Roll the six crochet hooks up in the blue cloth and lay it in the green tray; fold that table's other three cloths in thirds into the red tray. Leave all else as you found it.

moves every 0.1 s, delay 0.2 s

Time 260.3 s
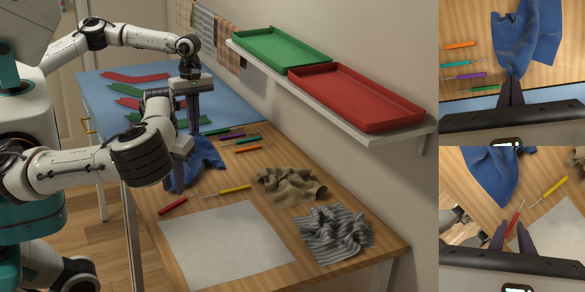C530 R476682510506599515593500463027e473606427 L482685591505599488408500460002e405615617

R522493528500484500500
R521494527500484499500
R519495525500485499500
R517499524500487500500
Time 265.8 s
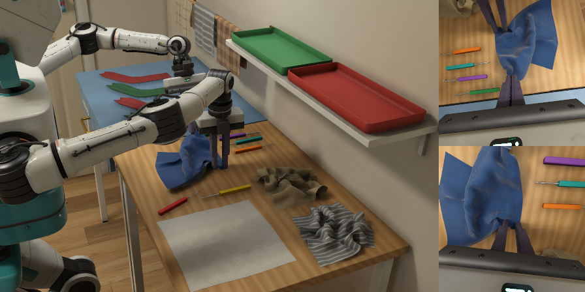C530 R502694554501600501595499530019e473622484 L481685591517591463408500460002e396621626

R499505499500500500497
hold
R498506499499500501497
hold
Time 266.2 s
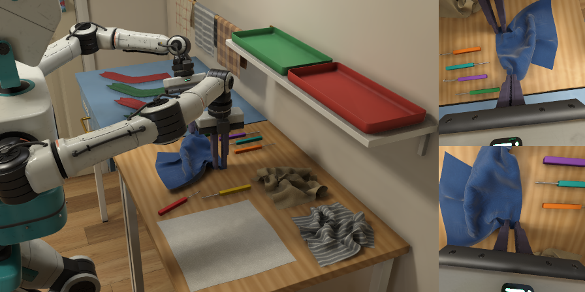C530 R502694554501600501595498530014e473621484 L481685591517591463408501460002e396621626

R498505499500500501497
hold
hold
hold
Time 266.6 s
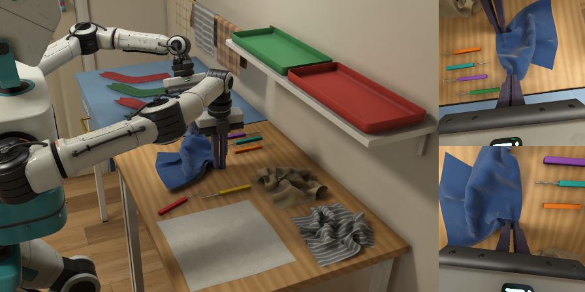C530 R502694554501600501595499530008e473621484 L481685591517591463408501460002e396621626

R499505500499499501495
hold
hold
hold
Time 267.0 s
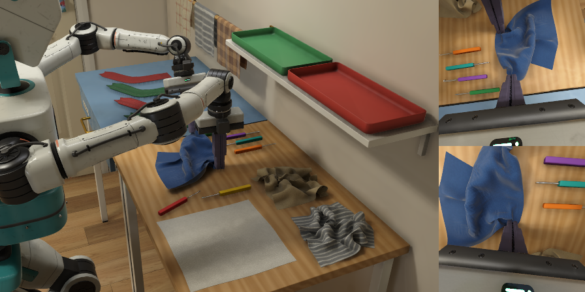C530 R502694554501600501595499531002e473621485 L481685591517591463408501460002e396621626

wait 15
R500504500
hold
R499505500
hold
hold
hold
hold
hold
hold
hold
hold
R500504500
hold
R499505500
hold
hold
hold
hold
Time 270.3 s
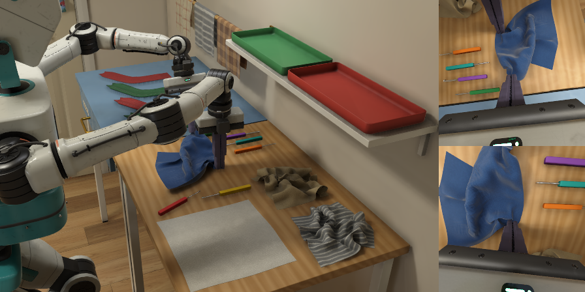C530 R502694554501600501595499531002e473621485 L481685591517591463408501460002e396621626

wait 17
R498496496502499500500 L499495499501500499500
R496487491503497499500 L497489497503500499500
R495477488504497499500 L496483495504500499500
R493471487504497499500 L495481495504500499500
R492468485504496499500 L494479494504500499500
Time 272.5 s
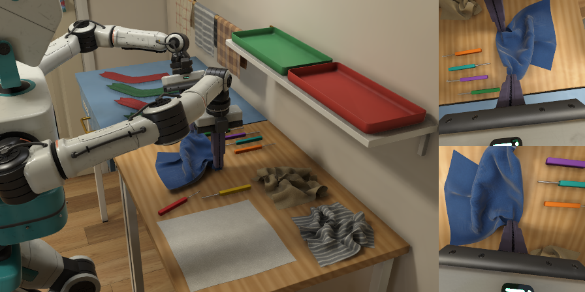C530 R500689551502600505594497534002e475617477 L480680589518593467409503460002e394618626

R492466484504496499500 L493477494504500499500
R491467484504497499500 L493476494504500499500
R490468486503497499500 L492476493504499499500
R488468487503498498500 L489475492505499498500
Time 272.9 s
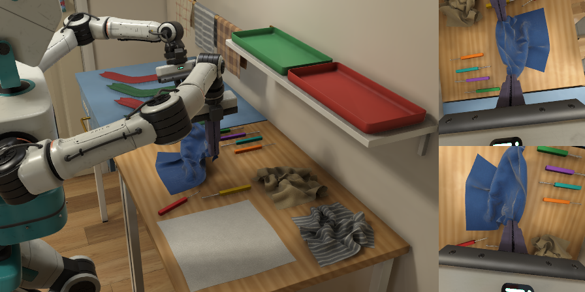C530 R497674544504599512592492538002e477609463 L478670587520594473409508460002e392613626

R485467488504499497500 L486473492505500497500
R484467488503499496500 L484470491505500496500
R483467488503499496500 L482469490505499496500e485481499
R482468488504500496500e490481479 L481469490505499497500e485479497
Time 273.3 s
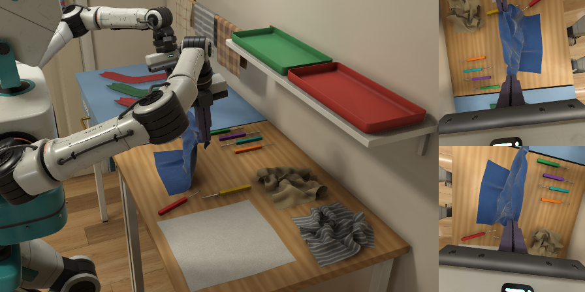C530 R491659539509598517591485540002e475602453 L472658583525595480410515460002e387606626

R481467488504500496500 L480469489506500497500
R481468488503500496500 L479470489506500497500
R481470489503500496500 L479471490505499496500
R481472489504499495500 L479473490505499496500
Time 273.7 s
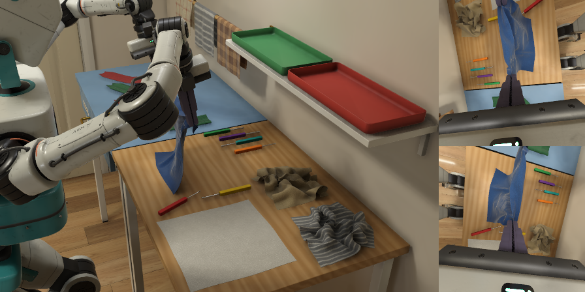C530 R482645533515596523589477539002e471594444 L463644578530595489411524461002e381597624

R480475489503499496500 L480475490505499497500
R478480489502500497500 L479480490504500497500
R477484490502500497500 L477485490502500497500
R475486490501500497500 L475487490501500498500e483493500
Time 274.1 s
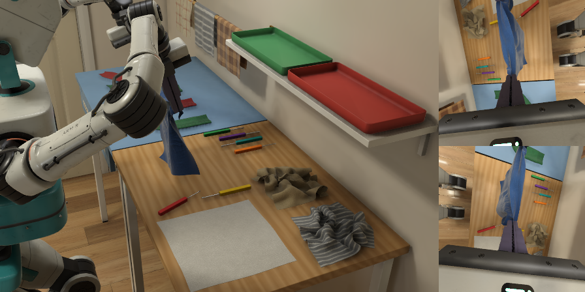C530 R473634528521593528587469538002e467590437 L454634574536593497413532462002e375592623

R474487489501500498500 L474487489501500498500e483492499
R474488489501500498500 L474488489501500498500e484494500
R475488489501500497500 L474489489501500498500
R476489490500500497500 L476490490501500498500
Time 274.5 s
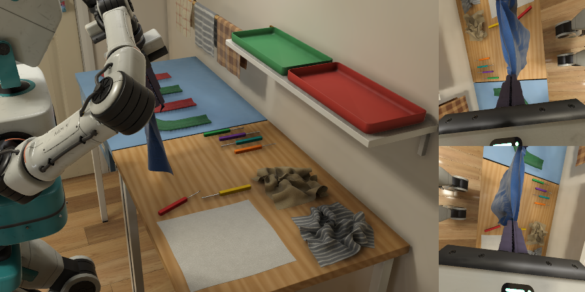C530 R462628523526592531586464537002e463586432 L442628569540592498415536462002e367589623

R478491490500500498500e489490493 L478491491501500497500
R482492492501500498500 L482492492501500497500
R486494494501500498500 L486494494501500498500
R493497497 L493497497
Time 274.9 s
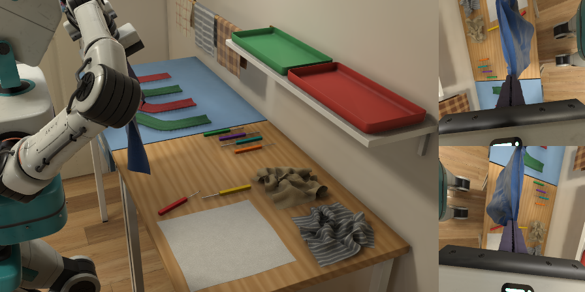C530 R453623519530590532584459536002e458582429 L433623564544590500417541463002e362587622

R498499500500499500500
L500500500
R500500500500500500500 L500500500
L500500500500500499500
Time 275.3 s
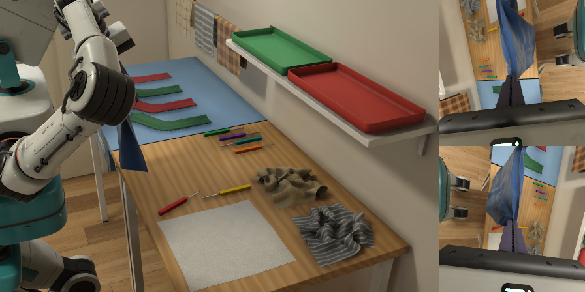C530 R451622518531590532583458537002e457581428 L431623564544590500417541463002e361587622

hold
hold
hold
hold
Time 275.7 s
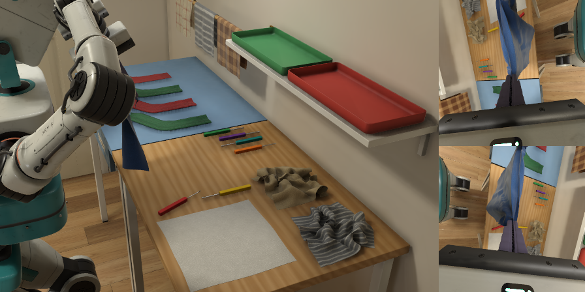C530 R451622518531590532583458536002e457581428 L431623564545589500417542463002e361587622

R502505501 L502505501
R504510501 L504510502
R506513501 L506514503
R507515502 L507516503500500501500
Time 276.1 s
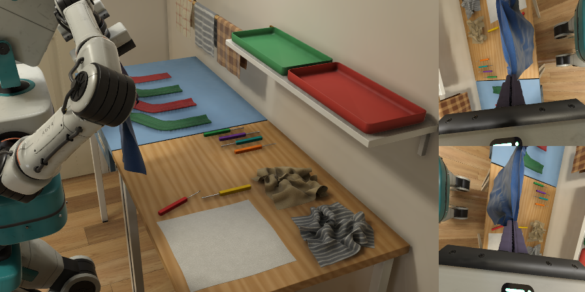C530 R452625518531590532583458536002e458582428 L432625564545589500417542463002e361588623

R508517502500500501500 L507518504
R510518503 L508519504e502505503
R512518504499500502500 L512519506500501502500e504505503
R515519506498500503500 L515520507499501503500
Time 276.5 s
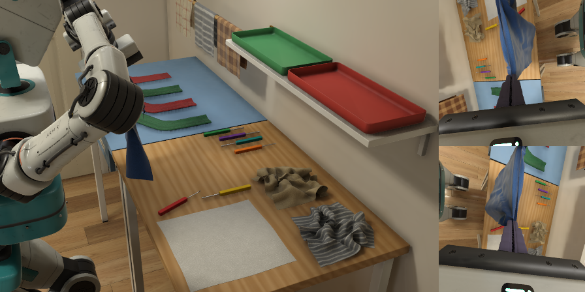C530 R455632519530590532584459537002e461585428 L435633566544590500417541463002e362590625

R518521508498500504500 L518521507498500504500
R520522509498500504500 L520521508499499504500
R521522508498500504500e509510507 L522521509499500504500
R522522509498500504500 L522523510499500504500
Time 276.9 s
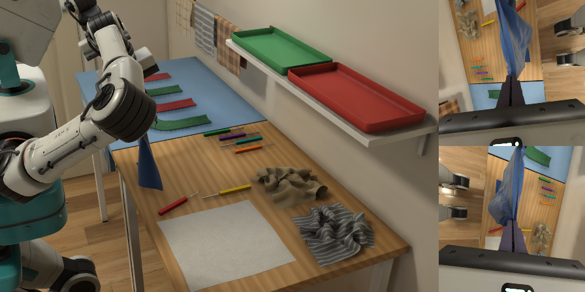C530 R463641523524593529586465538002e466590431 L442642569538592498414535462002e368594626

R523522510498500503500 L522523510499500503500
R523523509498500503500 L523522509499500503500
R523523509499500503500 L524522510499499504500
R523523510499500504500 L524523510498499504500e516506498
